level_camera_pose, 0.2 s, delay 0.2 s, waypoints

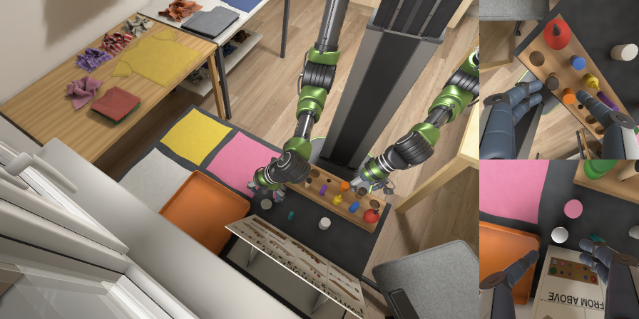R 39 866 376, 0 100 -1, 97 0 -25, 62, tips 0 -40 145, 12 39 147, -12 39 146. L 387 871 397, 2 100 -1, -98 2 -17, 52, tips 0 35 145, 12 -34 146, -12 -34 147. Base. Camera 1000, -6 85 52, 100 7 0
R510716344500600499597500475062t500500500i500500500m500500500 L597718349502600499402502483052t500500500i500500500m500500500 B500500500

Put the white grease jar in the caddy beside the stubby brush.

R510717344500600500597500476062i500501500 L577718336502600500402502483053t500501500i500499500m500499500
